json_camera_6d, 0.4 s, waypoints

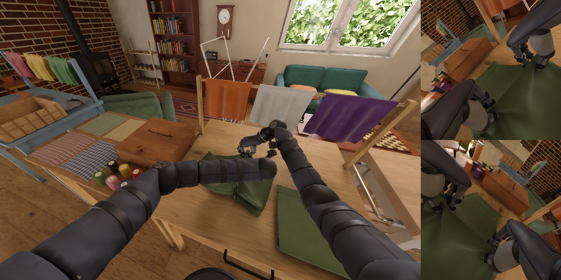R 180 87 741, -4 79 61, -96 -19 18, 4, tips 16 30 124, 21 49 125, 6 48 125, -13 48 122, -28 88 110. L 116 170 645, 3 70 71, 71 48 -51, 3, tips 16 -32 124, 22 -50 126, 4 -49 125, -12 -48 122, -28 -49 109. Base. Head 0 41. Camera 1436, 0 -75 -66
{"right": {"position": [0.180, 0.087, 0.741], "rotation": [-0.261, 0.584, -0.769, -0.964, -0.194, 0.181], "gripper": 0.004, "thumb": [0.016, 0.030, 0.124], "index": [0.021, 0.049, 0.125], "middle": [0.006, 0.048, 0.125], "ring": [-0.013, 0.048, 0.122], "little": [-0.028, 0.088, 0.110]}, "left": {"position": [0.116, 0.170, 0.645], "rotation": [0.700, -0.524, 0.486, 0.714, 0.481, -0.509], "gripper": 0.003, "thumb": [0.016, -0.032, 0.124], "index": [0.022, -0.050, 0.126], "middle": [0.004, -0.049, 0.125], "ring": [-0.012, -0.048, 0.122], "little": [-0.028, -0.049, 0.109]}, "base": [0.000, 0.000, 0.000], "head": [0.000, 0.722]}

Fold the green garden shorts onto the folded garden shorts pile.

{"right": {"position": [0.181, 0.082, 0.736], "rotation": [-0.261, 0.583, -0.769, -0.964, -0.193, 0.181], "gripper": 0.000, "thumb": [0.019, 0.066, 0.108], "index": [0.018, 0.028, 0.114], "middle": [0.005, 0.039, 0.120], "ring": [-0.012, 0.047, 0.121], "little": [-0.028, 0.089, 0.110]}, "left": {"position": [0.116, 0.166, 0.640], "rotation": [0.700, -0.522, 0.487, 0.714, 0.481, -0.509], "gripper": 0.000, "thumb": [0.019, -0.069, 0.106], "index": [0.018, -0.028, 0.114], "middle": [0.005, -0.041, 0.120], "ring": [-0.013, -0.048, 0.121], "little": [-0.028, -0.049, 0.109]}, "base": [0.000, 0.000, 0.000], "head": [0.000, 0.722]}
